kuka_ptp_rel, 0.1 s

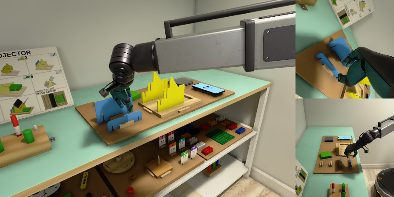R joints -13 81 163 -40 -63 39, 752 45 850, -13 -34 -93, 93 -36 0, 32, tips 15 24 122, 21 71 123, 3 71 123, -13 72 119, -27 74 108. Torso joints 642. Base. Camera 351 541 1147, 48 -78 -39, -86 -51 -3

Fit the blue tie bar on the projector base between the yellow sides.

PTP_REL {A1 -0.09, A2 -0.23, A3 0.4, A4 -0.26, A5 0.08, A6 0.45}
GRIP(32.5)
